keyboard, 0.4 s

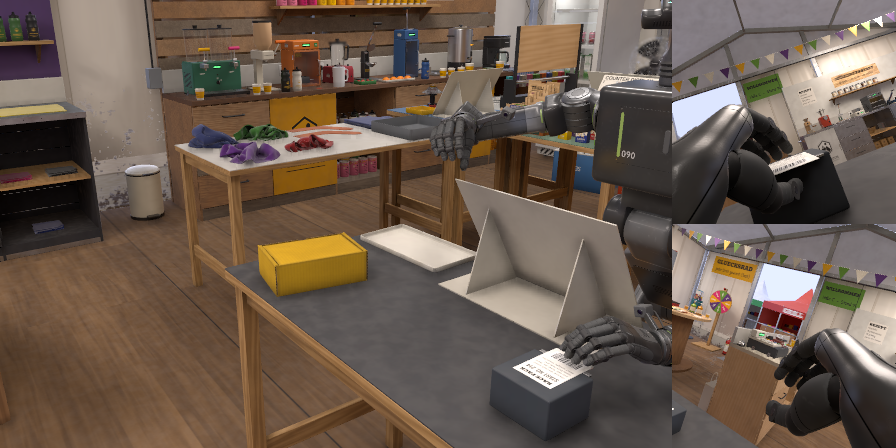R 257 296 1276, -11 64 -76, -46 -71 -53, 24, tips 15 27 125, 21 66 126, 4 66 125, -12 67 122, -27 69 109. L 397 564 929, -88 47 -5, 44 85 29, 29, tips 15 -25 125, 21 -69 125, 4 -69 126, -13 -70 122, -27 -72 109. Base. Camera 643, -1 32 95, 100 2 0

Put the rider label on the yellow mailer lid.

L> x11 thumb 0 -6 0 index 0 5 0 middle 0 5 0 ring 0 7 0 little 0 5 0
